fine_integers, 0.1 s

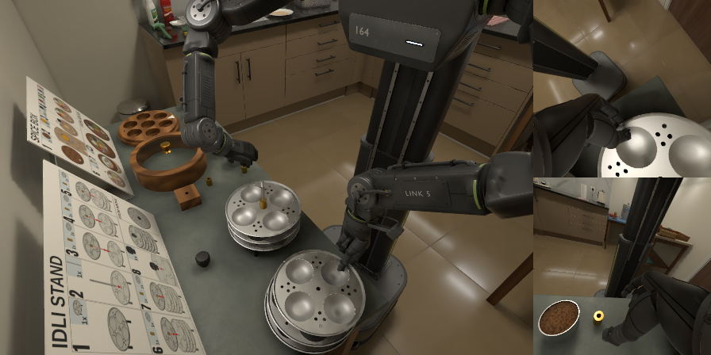R 319 -272 73, -26 -31 -92, -78 63 1, 38, tips 13 4 105, 13 74 105, 5 37 62, -8 33 55, -18 33 50. L 387 143 42, 72 -1 -69, 69 -1 72, 0, tips 12 -35 104, 18 -44 105, 5 -45 103, -9 -36 47, -18 -35 43. Base. Camera 746 297 632, -50 -55 -67, -72 69 -2
31921,-27238,7320,11881,-24878,2407,3843,1282,421,10461,1300,7380,10519,498,3668,6241,-846,3335,5506,-1812,3291,4994,38710,14309,4187,17579,17269,7405,0,1162,-3490,10404,1772,-4449,10535,505,-4499,10341,-872,-3647,4692,-1836,-3504,4292,0,0,0

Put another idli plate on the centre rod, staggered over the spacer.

31407,-27900,6145,11998,-24842,2466,3849,1280,428,10462,1301,7392,10519,475,3690,6200,-849,3334,5509,-1755,3312,4993,38733,14290,4170,17592,17275,7399,0,1621,-5437,9557,1635,-2920,9829,451,-4073,10085,-901,-3594,4647,-1778,-3416,4355,-16,-12,0
